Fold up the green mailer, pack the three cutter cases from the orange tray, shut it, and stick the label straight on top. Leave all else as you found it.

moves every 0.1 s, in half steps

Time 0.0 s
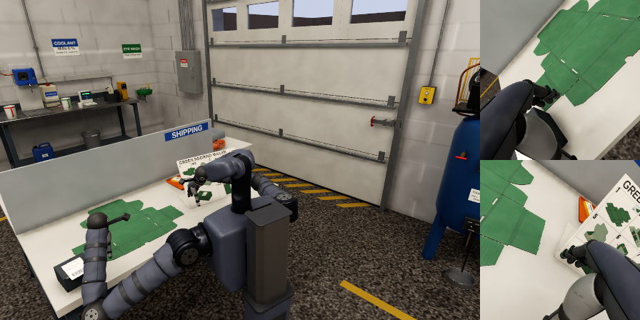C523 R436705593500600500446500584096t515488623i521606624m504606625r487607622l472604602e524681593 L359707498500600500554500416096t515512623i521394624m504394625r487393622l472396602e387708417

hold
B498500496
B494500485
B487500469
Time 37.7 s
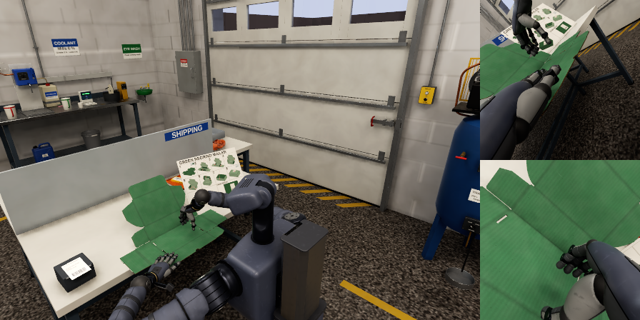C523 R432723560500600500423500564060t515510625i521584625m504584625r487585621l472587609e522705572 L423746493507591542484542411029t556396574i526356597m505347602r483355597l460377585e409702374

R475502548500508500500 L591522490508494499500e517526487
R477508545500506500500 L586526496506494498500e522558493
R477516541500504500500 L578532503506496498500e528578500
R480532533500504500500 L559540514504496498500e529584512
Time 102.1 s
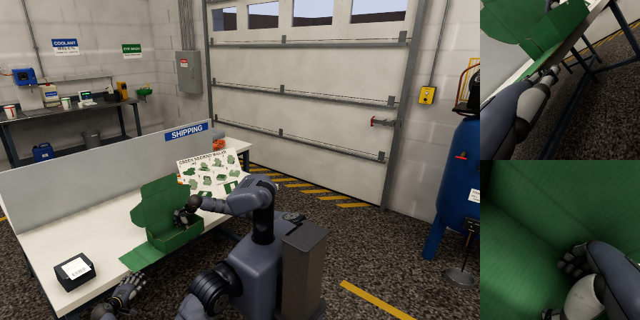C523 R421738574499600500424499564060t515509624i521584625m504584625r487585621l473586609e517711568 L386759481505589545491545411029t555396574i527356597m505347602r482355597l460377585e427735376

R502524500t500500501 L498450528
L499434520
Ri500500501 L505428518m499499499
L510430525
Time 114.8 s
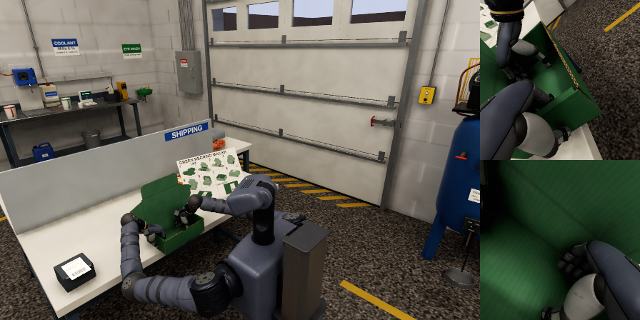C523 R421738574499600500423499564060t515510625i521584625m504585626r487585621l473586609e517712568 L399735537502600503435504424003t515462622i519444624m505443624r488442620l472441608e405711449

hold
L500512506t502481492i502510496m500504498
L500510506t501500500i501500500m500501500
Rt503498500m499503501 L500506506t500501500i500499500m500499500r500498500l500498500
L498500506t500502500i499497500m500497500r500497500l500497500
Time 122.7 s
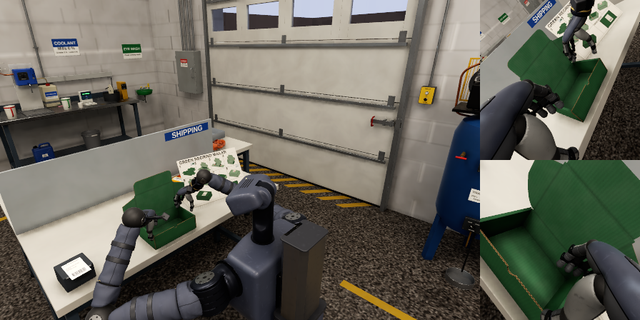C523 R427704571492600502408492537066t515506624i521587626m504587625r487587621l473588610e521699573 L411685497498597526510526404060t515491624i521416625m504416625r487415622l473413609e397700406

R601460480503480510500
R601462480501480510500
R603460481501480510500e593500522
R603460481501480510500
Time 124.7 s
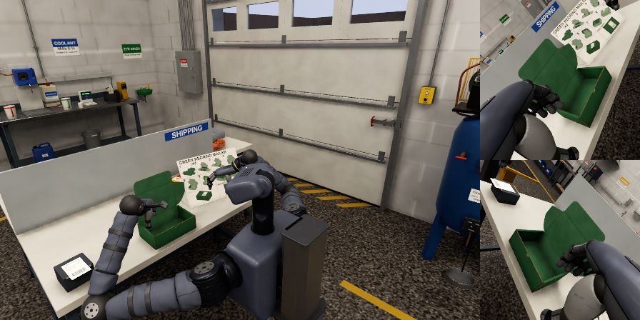C523 R473672562474597502404474507066t515506624i521587626m504587625r487587621l473588610e562689580 L411672497498597526510526404060t515491624i521416625m504416625r487415622l473413609e396688407

R498466500e500464500 L500466502e500464498
R500466500e500464500 L500466500e500464498
R502474500e506472498 L500474498e502472496
Re508484499 Le504484494
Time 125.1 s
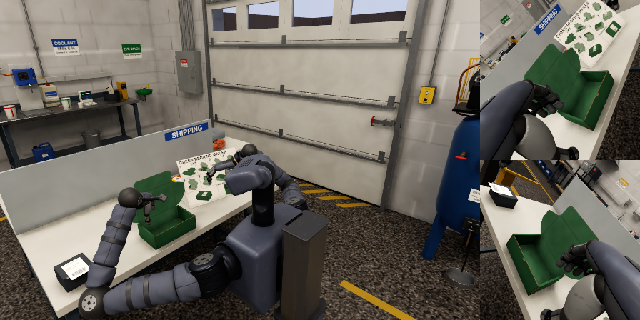C523 R473666562474597502404474507066t515506624i521587626m504587625r487587621l473588610e563681580 L411665497497597526510526404060t515491624i521416625m504416625r487415622l473413609e397681406

hold
hold
hold
hold
hold
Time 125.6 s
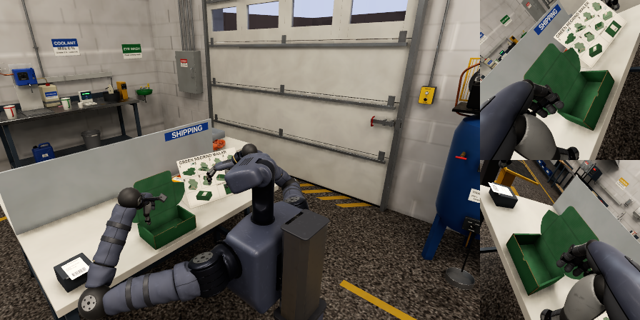C523 R473666562474597502404474507066t515506624i521587626m504587625r487587621l473588610e563681580 L411666497498597526510526404060t515491624i521416625m504416625r487415622l473413609e397680406

B500500496
B500500490
B500500482
B500500476
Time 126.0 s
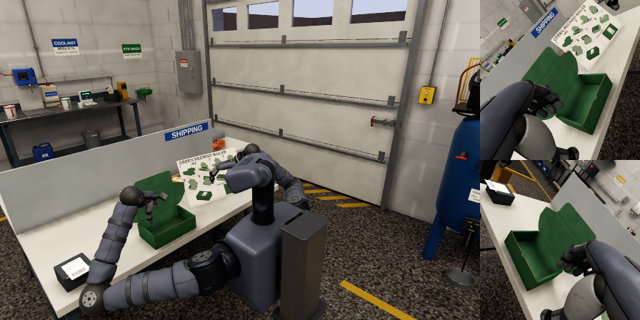C523 R477666564474597503404474510066t515506624i521587626m504587625r487587621l473588610e567681579 L413666501499597526507526404060t515491624i521416625m504416625r487415622l473413609e396680409

L502500502 B500500470
L502500502 B500500465
R502500500 B500500459
B500500454
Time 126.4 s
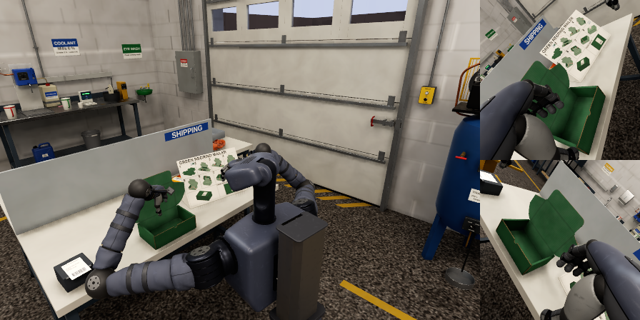C523 R491666569475597506406474521066t515506624i521587626m504587625r487587621l473588610e581681574 L420666514502597526496526404060t515491624i521416625m504416625r487415622l473413609e393680424

B500500449
L502498500 B500500444
B500500439
L502500500 B500500435
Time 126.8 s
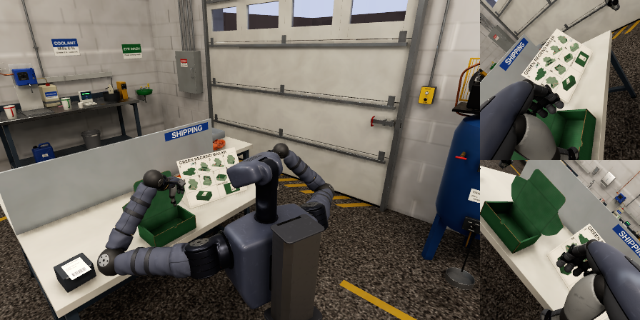C523 R514666574476597511411474537066t515506624i521587626m504587625r487587621l473588610e602681563 L434666532506597525479526406060t515491624i521416625m504416625r487415622l473413609e391680447

R502500500 B500500431
B500500427
B500500424
R502498498 B500500422
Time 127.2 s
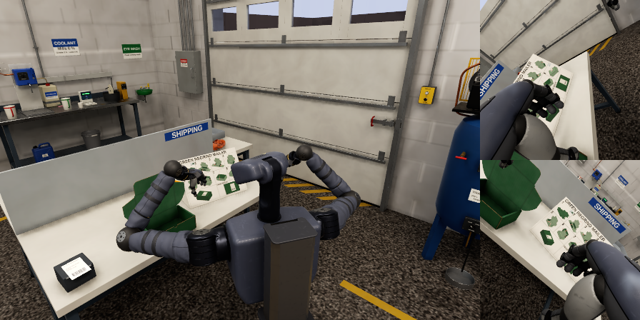C523 R543666574479597516422474556066t515506624i521587626m504587625r487587621l473588610e626681544 L456666552512597523458526413060t515491624i521416625m504416625r487415622l473413609e394680478

B500500420
L502498500 B500500418
B500500417
B500500416
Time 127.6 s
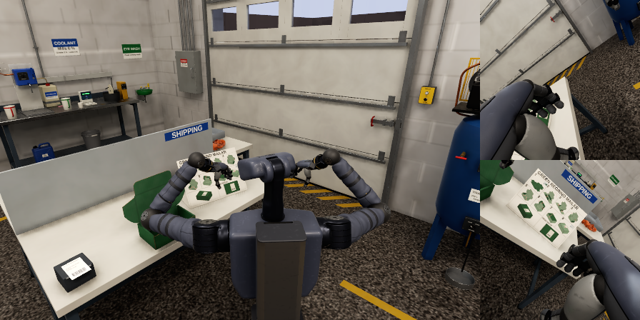C523 R575666566484597520438474574066t515506624i521587626m504587625r487587621l473588610e647681517 L484666567517597520438526426060t515491624i521416625m504416625r487415622l473413609e407680510

B500500415
L500500500500502500500 B500500415
B500500416
R500500500 B500500418
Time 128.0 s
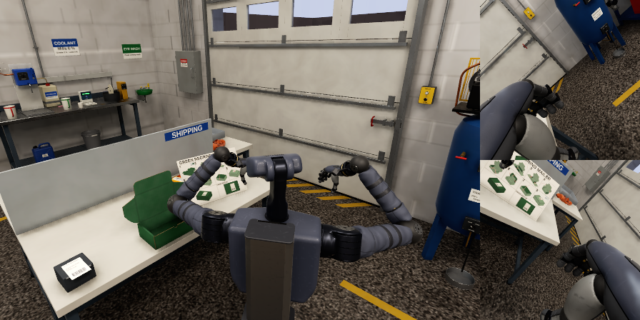C523 R601666553489597523457474586066t515506624i521587626m504587625r487587621l473588610e662681485 L513666574521597515422526443060t515491624i521416625m504416625r487415622l473413609e427680540

B500500420
L498500498 B500500422
B500500424
B500500427
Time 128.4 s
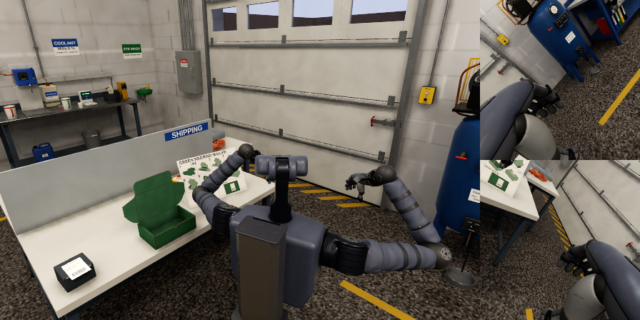C523 R626666530495597526481474595066t515506624i521587626m504587625r487587621l473588610e667681452 L547666573524597509410526466060t515491624i521416625m504416625r487415622l473413609e453681561

B500500430
B500500435
L498498500 B500500439
B500500444
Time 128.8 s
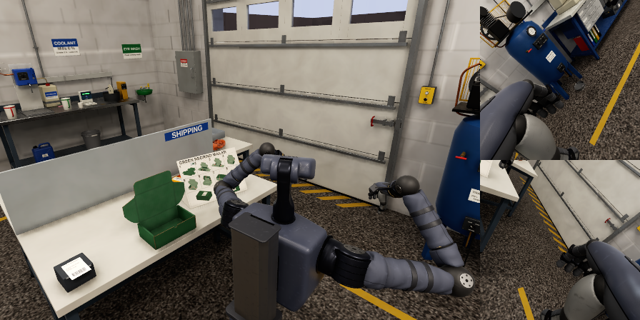C523 R641666509500597526500474597066t515506624i521587626m504587625r487587621l473588610e665681424 L572666567526597504405526484060t515491624i521416625m504416625r487415622l473413609e477680574

B500500448
R498500502 B500500454
B500500459
L498500502 B500500465
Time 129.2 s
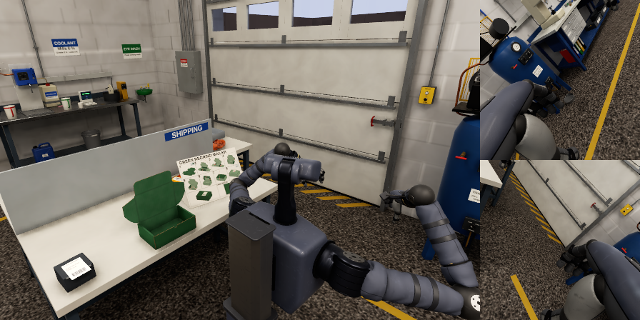C523 R649666493504597526513474596066t515506624i521587626m504587625r487587621l473588610e660681404 L588665560526597500403526497060t515491624i521416625m504416625r487415622l473413609e497680580

B500500470
B500500477
L498500500500498500500 B500500483
R498500502 B500500489
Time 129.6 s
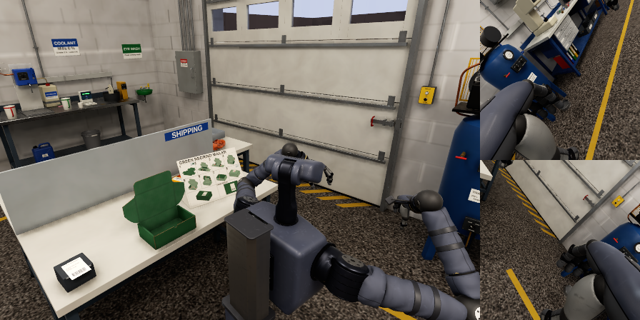C523 R651666486506597526519474595066t515506624i521587626m504587625r487587621l473588610e657681395 L595665556526597499403526503060t515491624i521416625m504416625r487415622l473413609e506680582

L498500502
R500498502
hold
R500500500
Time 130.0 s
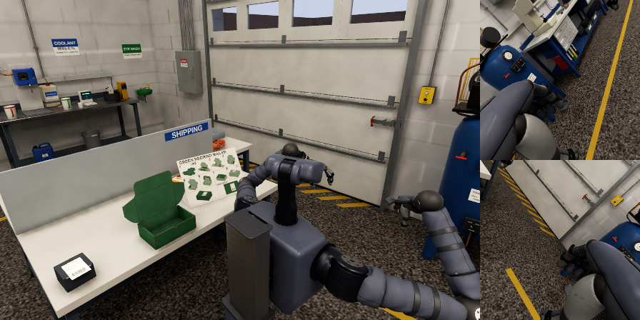C523 R651666485506597525520474594066t515506624i521587626m504587625r487587621l473588610e657681394 L595666556526597499403526503060t515491624i521416625m504416625r487415622l473413609e507680583

hold
hold
hold
B502500501
B505500502
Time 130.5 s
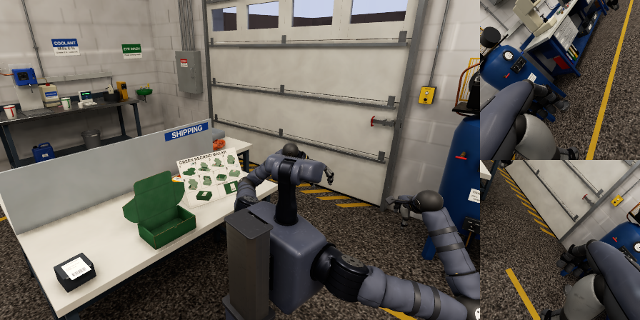C523 R652666486506597525520474594066t515506624i521587626m504587625r487587621l473588610e657681394 L595665556526597499403526503060t515491624i521416625m504416625r487415622l473413609e507680583

B510500503
B514500505
B519500507
B523500509
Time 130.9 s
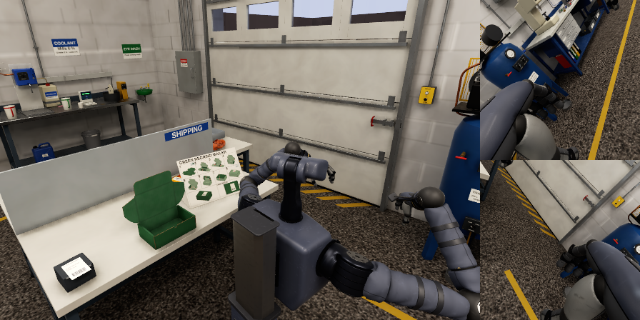C523 R656666492506597526518474595066t515506624i521587626m504587625r487587621l473588610e662681399 L599665562526597499403526501060t515491624i521416625m504416625r487415622l473413609e510680586

B527500511
B530500512
B534500513
B538501515
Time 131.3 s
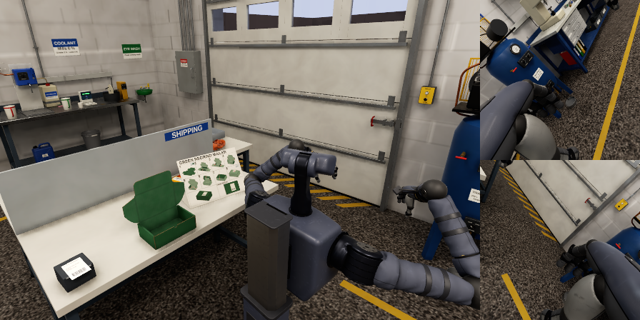C523 R665666505505597526515474595066t515506624i521587626m504587625r487587621l473588610e674681412 L606665573526597500403526498060t515491624i521416625m504416625r487415622l473413609e516680594

B542501517
B546501516
B549501516
B552501519
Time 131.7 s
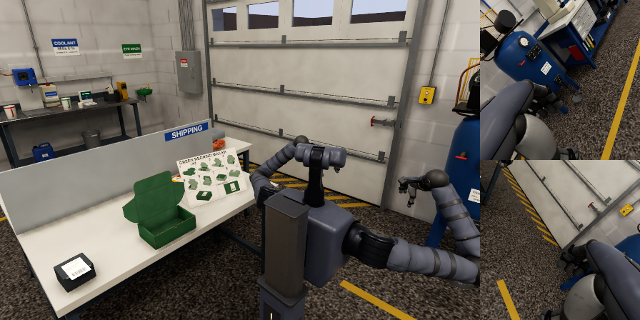C523 R678666526503597526509474596066t515506624i521587626m504587625r487587621l473588610e691681433 L615665590526597502404526493060t515491624i521416625m504416625r487415622l473413609e523680606

B554501520
B557501521
B560501522
R500500502 L500500502 B563501523
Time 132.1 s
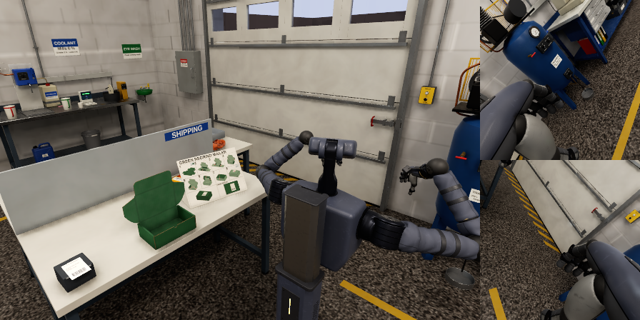C523 R692666552501597526503474596066t515506624i521587626m504587625r487587621l473588610e711681459 L624665612526597503404526486060t515491624i521416625m504416625r487415622l473413609e532680621

B565502524
B567502526
B569502525
B570502524
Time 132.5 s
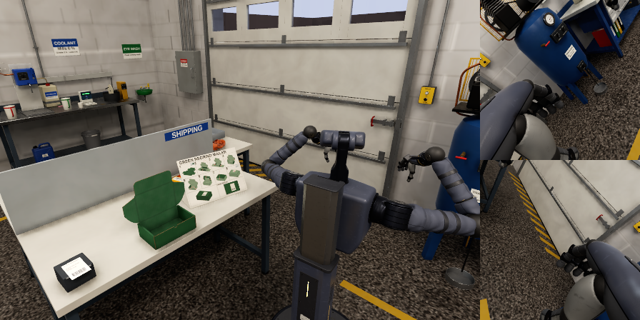C523 R706666584499597526495474596066t515506624i521587626m504587625r487587621l473588610e731681493 L634665639525597505406526479060t515491624i521416625m504416625r487415622l473413609e541680640

B572502526
B573502526
B574502526
B574502527
